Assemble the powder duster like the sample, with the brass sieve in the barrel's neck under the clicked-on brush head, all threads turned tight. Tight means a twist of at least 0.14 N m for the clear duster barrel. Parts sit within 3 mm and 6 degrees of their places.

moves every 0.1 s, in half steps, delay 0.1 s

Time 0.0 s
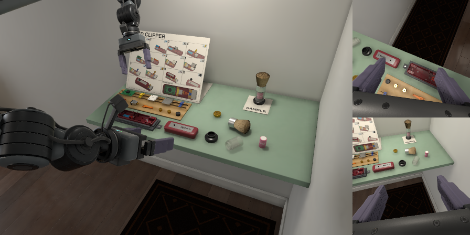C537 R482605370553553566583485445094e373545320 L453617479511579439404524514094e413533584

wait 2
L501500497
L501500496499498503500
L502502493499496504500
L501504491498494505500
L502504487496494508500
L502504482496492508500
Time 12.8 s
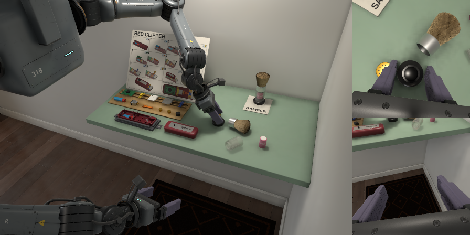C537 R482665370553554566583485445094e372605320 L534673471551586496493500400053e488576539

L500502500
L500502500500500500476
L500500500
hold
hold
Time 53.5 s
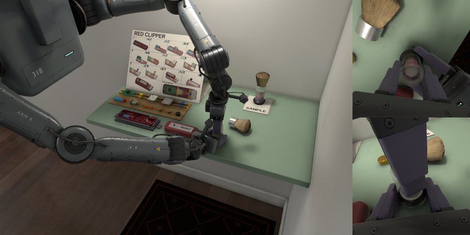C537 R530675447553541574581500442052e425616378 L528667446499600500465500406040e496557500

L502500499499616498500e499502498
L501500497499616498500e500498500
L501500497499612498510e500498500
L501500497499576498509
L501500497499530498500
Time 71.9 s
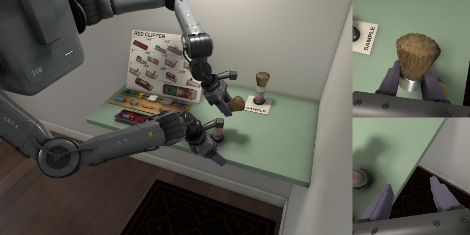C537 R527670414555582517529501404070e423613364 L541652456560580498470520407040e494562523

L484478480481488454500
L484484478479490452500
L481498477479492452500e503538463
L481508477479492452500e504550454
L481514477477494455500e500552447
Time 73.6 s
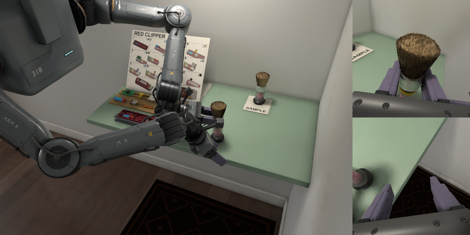C537 R527670414555582517529500404070e423613364 L533654446597520490490500400040e495580505

L498510501
L500510500
L500510500
L500510500
L500510500
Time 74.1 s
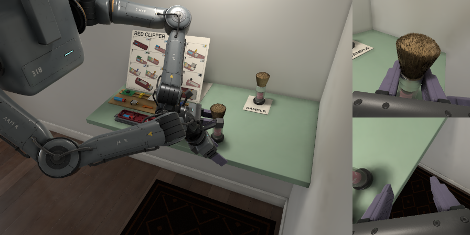C537 R527670414555582517529500404070e423613364 L533657446597520490490500400040e495581503

L500508500
hold
hold
L500508500
L500510500
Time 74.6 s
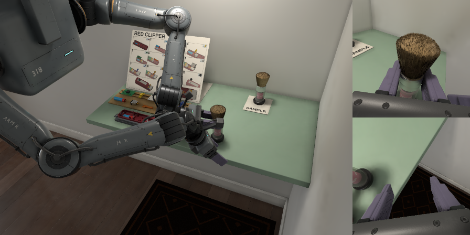C537 R527670414555582517529500404070e423613364 L533658446598520490490500400040e494581502

L500512500
L500514500
L500518500
L500520500
L500522500
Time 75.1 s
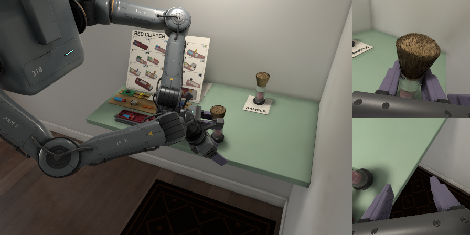C537 R528670414555582517529501404070e423613364 L533658446598519491490500400040e494582502

L502522499
hold
hold
L500516500
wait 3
L502516499501500504528
hold
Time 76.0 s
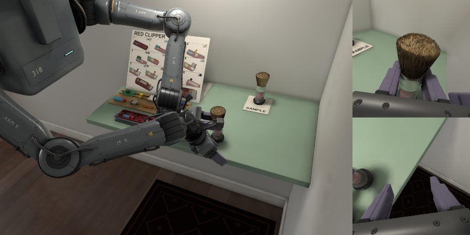C537 R528670414555582517529501404070e423613364 L533659446598519491490500400040e494582501

hold
L502512499
hold
hold
L496500501
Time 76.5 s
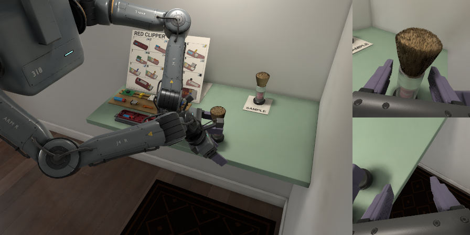C537 R528669414555582517529500404070e423613364 L533661446597520491490501400068e494582500

L490496502
L482492502
L466486506
L448484508501502504500
L435486513504506511500
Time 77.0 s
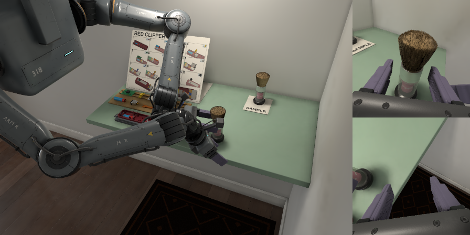C537 R527669414555582517529501404070e423613364 L525658447597522490490501401068e493586507

L429492515506510521500
L426498518508514527500
L428504520509516531500
L446506515506512523500
L467504510505508513500
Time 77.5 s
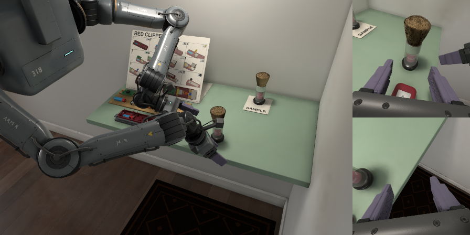C537 R527670414555582517529501404070e423613364 L506658451588545481478503403068e491586523

L484502504503504508500
hold
hold
hold
hold
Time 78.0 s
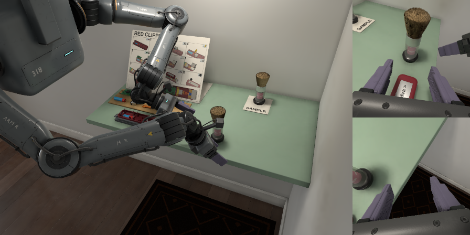C537 R527670414555582517529500404070e423613364 L504658452586548480476504403068e491586524

hold
hold
hold
hold
hold
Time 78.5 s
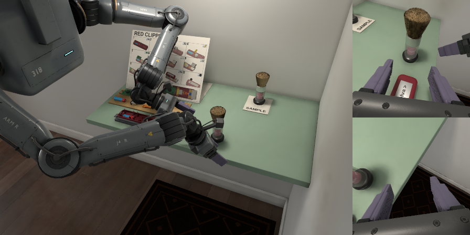C537 R527670414555582517529500404070e423613364 L504658452586548480476504403068e491586524

done
